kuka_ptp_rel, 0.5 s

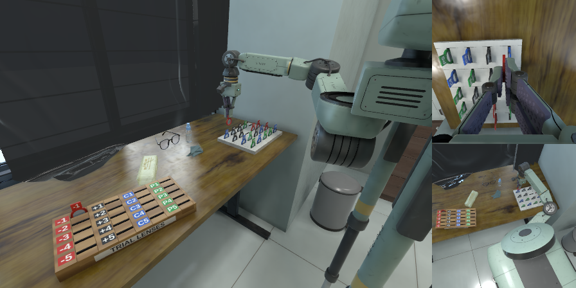R joints 77 107 -86 87 -74 95 -71, 694 -297 150, 0 -1 -100, 99 -14 0, 3. Torso joints 579. Base. Camera 237 523 451, 49 -75 -44, -83 -55 2

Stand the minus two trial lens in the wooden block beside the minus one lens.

PTP_REL {A1 -5.88, A2 2.18, A3 1.32, A4 11.33, A5 3.02, A6 -2.53, A7 20.27}
GRIP(0.0)
